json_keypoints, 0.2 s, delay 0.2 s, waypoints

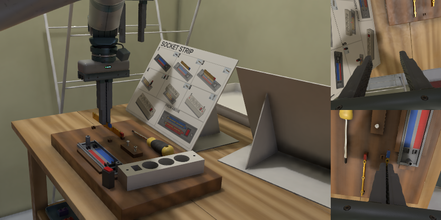R 568 -25 102, 0 0 -100, -99 -14 0, 2. L 720 164 293, 0 0 -100, -99 -12 0, 56. Base. Camera 276 -952 463, 44 84 -32, 89 -45 5
{"right": {"points": [568.0, -25.4, 222.2, 579.3, -23.8, 102.2, 557.7, -26.8, 102.1]}, "left": {"points": [719.5, 164.4, 413.1, 682.1, 159.7, 292.9, 757.8, 168.6, 293.2]}, "base": [0.0, 0.0, 0.000]}

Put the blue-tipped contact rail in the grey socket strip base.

{"right": {"points": [544.5, -120.9, 223.4, 554.4, -119.5, 103.4, 534.6, -122.3, 103.4]}, "left": {"points": [719.8, 163.4, 413.2, 682.4, 158.9, 293.0, 758.1, 167.8, 293.3]}, "base": [0.0, -0.2, -0.001]}
